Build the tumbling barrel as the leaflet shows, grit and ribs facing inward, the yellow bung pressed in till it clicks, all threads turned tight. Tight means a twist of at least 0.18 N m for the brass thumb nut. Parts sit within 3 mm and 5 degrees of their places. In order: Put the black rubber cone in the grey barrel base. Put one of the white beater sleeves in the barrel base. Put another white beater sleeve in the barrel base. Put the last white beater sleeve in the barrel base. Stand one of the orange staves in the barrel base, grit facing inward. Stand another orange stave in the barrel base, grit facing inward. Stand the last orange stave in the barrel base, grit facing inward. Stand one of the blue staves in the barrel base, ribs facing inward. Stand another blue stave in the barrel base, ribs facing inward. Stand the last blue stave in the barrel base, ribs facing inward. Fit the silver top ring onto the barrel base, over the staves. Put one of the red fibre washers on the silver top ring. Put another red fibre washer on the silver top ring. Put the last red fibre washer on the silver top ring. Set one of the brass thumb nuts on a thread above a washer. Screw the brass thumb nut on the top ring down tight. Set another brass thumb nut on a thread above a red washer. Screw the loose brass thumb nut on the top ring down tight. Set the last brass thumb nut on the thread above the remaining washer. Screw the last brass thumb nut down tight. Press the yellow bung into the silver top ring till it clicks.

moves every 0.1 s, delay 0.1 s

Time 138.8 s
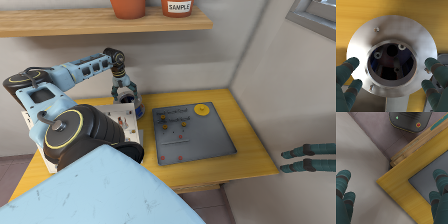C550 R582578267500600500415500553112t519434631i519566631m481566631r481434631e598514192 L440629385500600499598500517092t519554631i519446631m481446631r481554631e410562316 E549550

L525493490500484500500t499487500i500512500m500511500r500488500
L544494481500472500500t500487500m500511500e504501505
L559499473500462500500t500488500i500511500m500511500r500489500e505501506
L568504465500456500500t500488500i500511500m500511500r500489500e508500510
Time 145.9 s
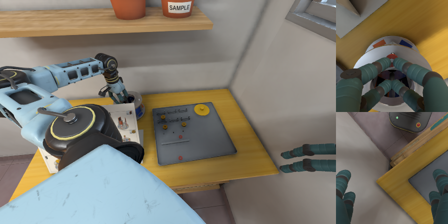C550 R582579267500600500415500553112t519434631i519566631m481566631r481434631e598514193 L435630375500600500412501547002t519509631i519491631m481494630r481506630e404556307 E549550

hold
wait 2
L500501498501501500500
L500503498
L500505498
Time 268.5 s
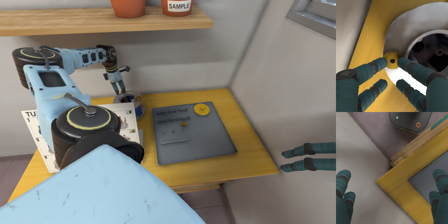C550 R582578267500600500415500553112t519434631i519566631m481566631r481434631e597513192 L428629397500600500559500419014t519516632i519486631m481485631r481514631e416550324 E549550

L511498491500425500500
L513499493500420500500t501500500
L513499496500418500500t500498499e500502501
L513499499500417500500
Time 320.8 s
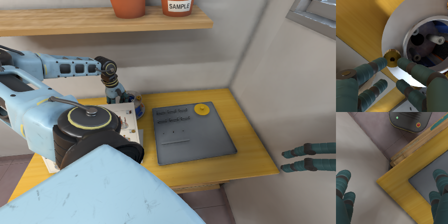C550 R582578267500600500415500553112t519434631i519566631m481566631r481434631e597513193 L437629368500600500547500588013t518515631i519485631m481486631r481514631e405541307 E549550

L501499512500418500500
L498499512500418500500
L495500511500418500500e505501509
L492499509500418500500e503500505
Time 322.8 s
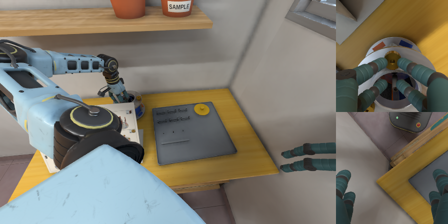C550 R582578267500600500415500553112t519434631i519566631m481566631r481434631e597514193 L436630374499600500431500572013t519515631i519486631m481486631r481514631e407541312 E549550

L504505486500583499500t500499501e495501492
L501505485500583499500
L499505485500583499500
L496505486499583499500
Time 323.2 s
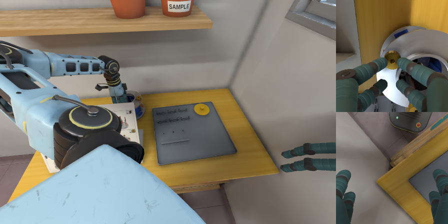C550 R582578267500600500415500553112t519434631i519566631m481566631r481434631e597514193 L437630371499600500509500600013t519515631i519486631m481486631r481514631e406541310 E549550

L493506487499584499500i500499501e494500489
L491506489499584499500
L489506490499583499500
L488506493499583499500
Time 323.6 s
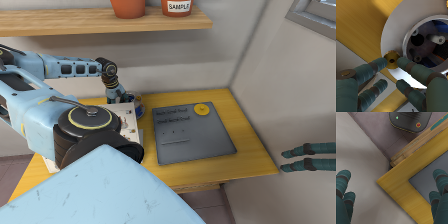C550 R582578267500600500415500553112t519434631i519566631m481566631r481434631e597514193 L435630367499600501582500558013t519514631i519485631m481486631r481514631e404540306 E549550

L487506496498583500500i500499501e497503495
L486506499498584500500e497505496
L486505502498584500500e498507499
L487506505498583500500e499507501
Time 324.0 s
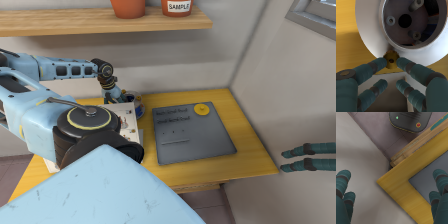C550 R582578267500600500415500553112t519434631i519566631m481566631r481434631e597514193 L432630367500600501597500476013t519514631i519485631m481486631r481514631e403541304 E549550

L489506507499583500500e500507503
L492506509499583501500t499501500e501509506
L494505510499579501500
L496501508499560501500i500500501
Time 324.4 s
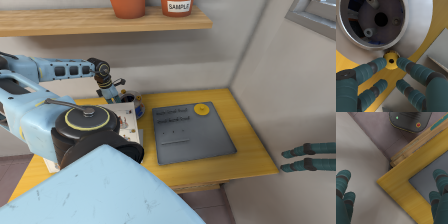C550 R582578267500600500415500553112t519434631i519566631m481566631r481434631e597514194 L429630369501600501546501411013t518514631i519485631m481486631r481514631e403543305 E549550

L498497505t500502501
hold
L500497499i500500501
L500498498i500500501
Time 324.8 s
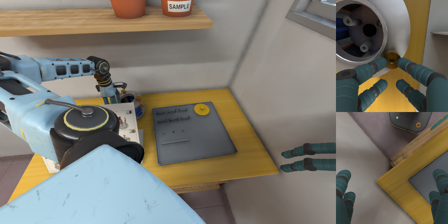C550 R582578267500600500415500553112t519434631i519566631m481566631r481434631e597513193 L428630370500600500508500400014t518515632i519485632m481486631r481514631e403543305 E549550

L500498498
Lt500499499
L500499499500501500500
Li500501499
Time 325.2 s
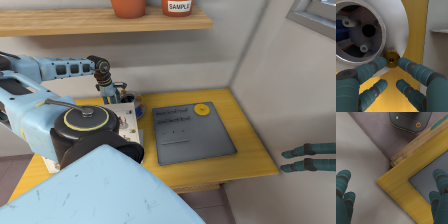C550 R582578267500600500415500553112t519434631i519566631m481566631r481434631e598514193 L428629370500600500506500400014t518515631i519485632m481486631r481514631e403543305 E549550

hold
Li500501499
L500499498500496500500
L501499495500477500500
L502499491500454500500
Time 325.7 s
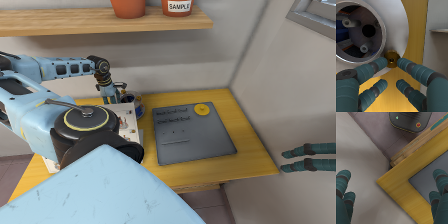C550 R582578267500600500415500553112t519434631i519566631m481566631r481434631e598514193 L428629370500600500507500400013t518514631i519486631m481486631r481514631e403543305 E549550

L504499488500435500500e499496496
L506499487500426500500e499497496
L508499489500422500500e499496496
L510499491500420500500e501496500
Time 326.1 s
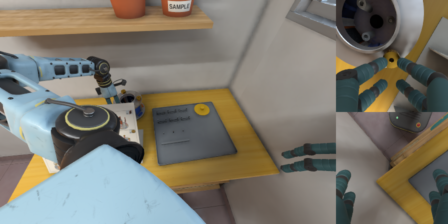C550 R582578267500600500415500553112t519434631i519566631m481566631r481434631e598514193 L429629367500600500565500424012t518514631i519486631m481486631r481514631e403541303 E549550

L511499494500420500500e502495502
L512499496500420501500e503497505
L513499498500420501500e503498506
L513499501500420500500e504499508
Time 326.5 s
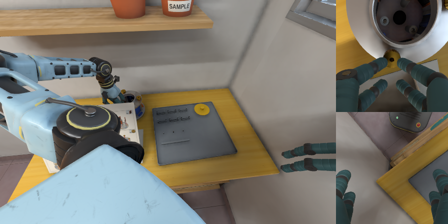C550 R582578267500600500415500553112t519434631i519566631m481566631r481434631e598513193 L433629366500600500600500498012t518514631i519486631m481486631r481514631e404540304 E549550

L512500503500420500500e504501509
L511500506500420500500e504501509
L509499508500419500500e505502511
L506499510500419500500e506502512
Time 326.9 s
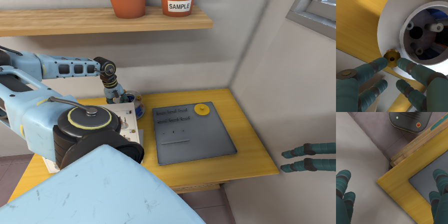C550 R582578267500600500415500553112t519434631i519566631m481566631r481434631e597513193 L436629367500600500569500573012t518515631i519486631m481486631r481514631e405540307 E549550

L504499511500420500500e506501511
L501499511500420501500e506501511
L498499511500420501500e505501509
L496500511500420501500e505501509
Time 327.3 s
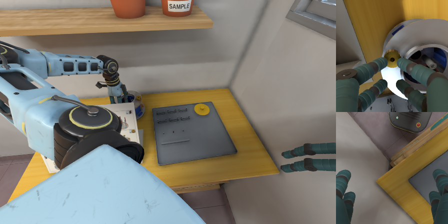C550 R582578267500600500415500553112t519434631i519566631m481566631r481434631e597513192 L438629371500600499491501600012t518515631i519486631m481486631r481514631e406540310 E549550

L493499510501420500500e504501507
L492499509501420500500e503500505
L490499506501420500500e502499503
L488499503500420500500e501498501
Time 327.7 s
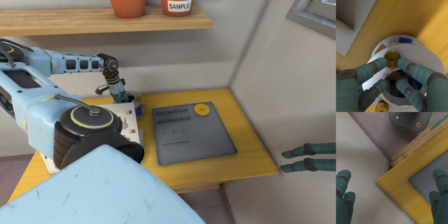C550 R582578267500600500415500553112t519434631i519566631m481566631r481434631e597513192 L436629374500600500420500560012t518515631i519486631m481486631r481514631e407540311 E549550

L487499500500420500500e501496500
L487500498500423500500e500497499
L491504498500443500500e501497500
L495507498500470500500
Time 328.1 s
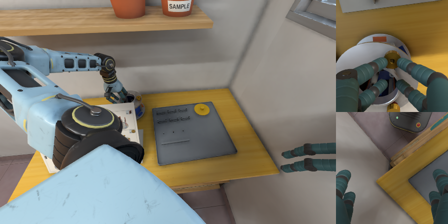C550 R582578267500600500415500553112t519434631i519566631m481566631r481434631e598513192 L432629375500600500402500482012t518515631i519486631m481486631r481514631e407539311 E549550

L501507499500509500500
L506506500500542500500i500499500
L510506500500565500500
L512506498500576500500t500500501e500507503
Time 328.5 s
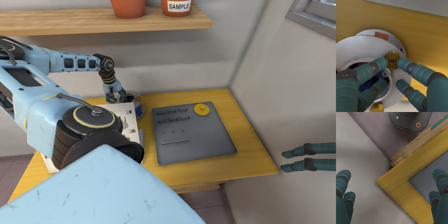C550 R582578267500600500415500553112t519434631i519566631m481566631r481434631e597513193 L432630376500600500401500487012t518515630i519486630m481486631r481514631e408539313 E549550

L512505495501581500500i500498501e498508500
L512505493501582500500
L510505490501583500500
L509505488500583499500
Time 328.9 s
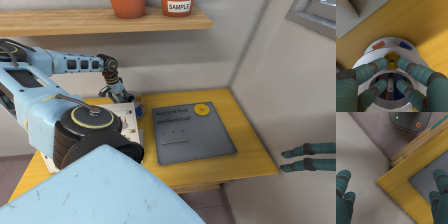C550 R582578267500600500415500553112t519434631i519566631m481566631r481434631e597514193 L436630375500600500423500564012t518514631i519486630m481486631r481514631e407541312 E549550

L506505487500583499500i500498502
L504505486500583499500t500500501e495501492
L501505485500583499500e494501490
L498505485499583499500e494501490
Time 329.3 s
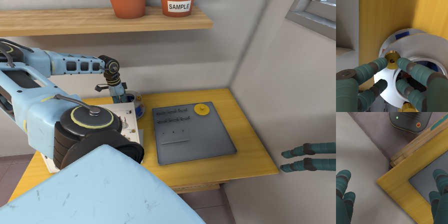C550 R582578267500600500415500553112t519434631i519566631m481566631r481434631e597514193 L437630371499600500497500600012t519514631i519486631m481486631r481514631e406540310 E549550

L495506486499583499500i500497501e495500491
L493506488499583499500i500497502e495501491
L490506490499583499500t500501501e495501491
L489505492499580499500i500497502e496501492
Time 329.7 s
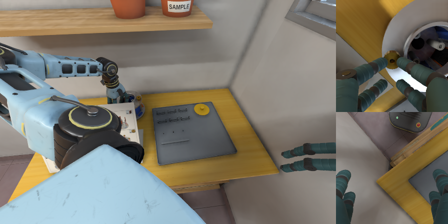C550 R582578267500600500415500553112t519434631i519566631m481566631r481434631e597514193 L436630368499600501574500568012t519514631i519486631m481486631r481514631e404540307 E549550

L491501495499560499500t499501501e497501494
L493497498
L496497499499517500500
L498497500499507500500i500497501
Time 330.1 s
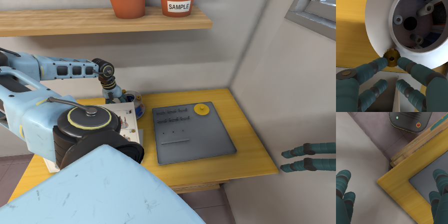C550 R582578267500600500415500553112t519434631i519566631m481566631r481434631e597514193 L433630366500600501599500515014t518515632i519486632m481486631r481514631e403540305 E549550

Lt500499499
hold
Li500501499
Li500502499
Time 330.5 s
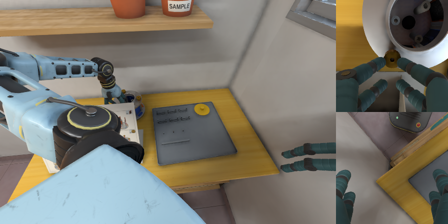C550 R582578267500600500415500553112t519434631i519566631m481566631r481434631e598513192 L433629366500600500599500511015t518514631i519483632m481486631r481514631e404540304 E549550

Lt500506500i500497499m500494500r500506500
L500500499t500507500i500495499m500493500r500507500
hold
Lm500497500
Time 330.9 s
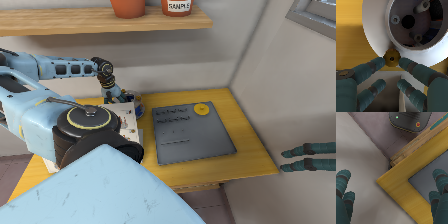C550 R582578267500600500415500553112t519434631i519566631m481566631r481434631e598513193 L433629366500600500599500511023t518520631i519481631m481481631r481519631e404540304 E549550

L500500498
L500505499
L500511499
hold
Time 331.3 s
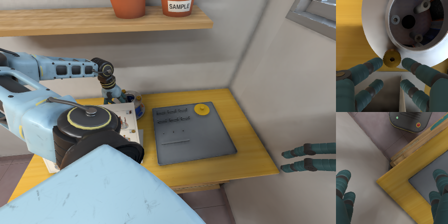C550 R582578267500600500415500553112t519434631i519566631m481566631r481434631e598513193 L433631366500600500599500511026t518521631i519479631m481479631r481521631e404540305 E549550

L500507499
hold
hold
hold
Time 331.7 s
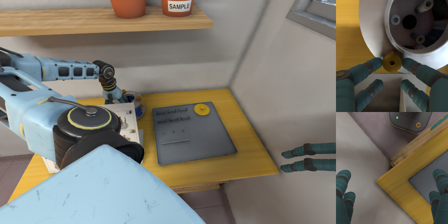C550 R582578267500600500415500553112t519434631i519566631m481566631r481434631e598513193 L433632366500600500599500511026t518521631i519479631m481479631r481521631e404540305 E549550

Lt500495500i500505500m500505500r500495500
hold
Lt500497500i500499500m500505500
Lt500500499i500499500m500505500r500495500
Lm500505500r500495500
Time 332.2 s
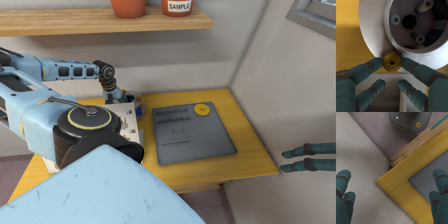C550 R582578267500600500415500553112t519434631i519566631m481566631r481434631e597513193 L433632366500600500599500511024t518519632i519479631m481484631r481516631e404540305 E549550

Lt500497499i500503499m500501499r500499499
Lt500487496i500517494m500514494r500487494
L500499499t500482493i500526489m500521489r500479489
L499499499500502500500
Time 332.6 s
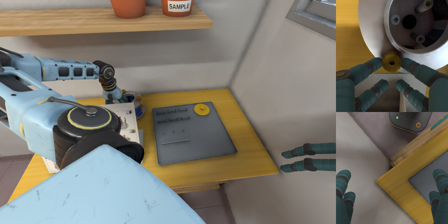C550 R582578267500600500415500553112t519434631i519566631m481566631r481434631e597513193 L433633366500600500599500511021t518518631i519481631m481492628r481508628e404540305 E549550

L498499499500508499500t500481492i500528487m500516491r500484491
L497499499500516499500t501479490i500531484m500519488r500481488
L496499499501521500500t501477489i500535481m500523485r500477485
L496499499501525500500t500474487i500537477m500525482r500475482
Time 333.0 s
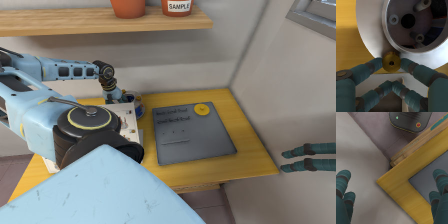C550 R582578267500600500415500553112t519434631i519566631m481566631r481434631e597513193 L433633366500600499600500501019t519517630i519482631m481495627r481505627e404540305 E549550

L495499500501526500500t499473486i500539476m500527480r500473481
L495498500500527500500
L495498500500526500500i500538476e498504498
L495498500500527500500
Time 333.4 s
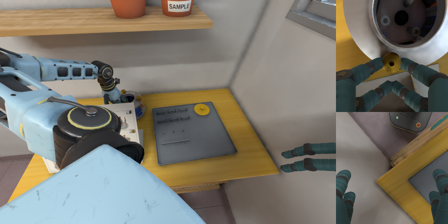C550 R582578267500600500415500553112t519434631i519566631m481566631r481434631e597513193 L432633366500600500597500475018t519517630i519482631m481495627r481505627e404540305 E549550

L496498500500526500500
L496498500500527500500
L496499501500527500500
L496499501500527500500
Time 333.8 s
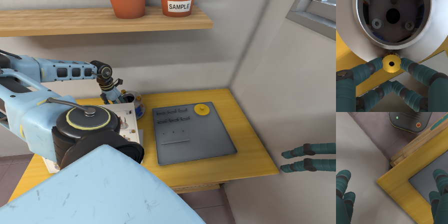C550 R582578267500600500415500553112t519434631i519566631m481566631r481434631e597513192 L430633366500600499586500449018t519516630i519482631m481495627r481505627e403541305 E549550

L496499502500527500500
L496499502500526500500
L497499501501522499500
L498499501501517499500
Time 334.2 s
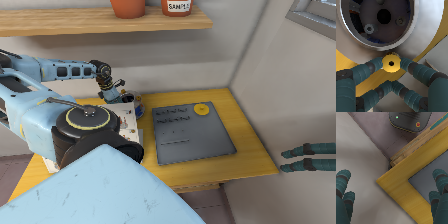C550 R582578267500600500415500553112t519434631i519566631m481566631r481434631e597514193 L429633367500600499569500428018t519517630i519482631m481495627r481505627e404542305 E549550

L498499500501512500500
L499499500500510500500
L499499500500510500500
L499499500500510500500e499503499
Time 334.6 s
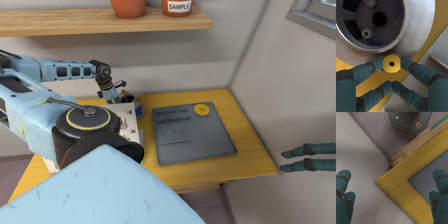C550 R582578267500600500415500553112t519434631i519566631m481566631r481434631e597514193 L429633368500600500559500419018t519517630i519482631m481495627r481505627e404542305 E549550

L499499500500510500500
L500499498500498500500
L500499498
hold
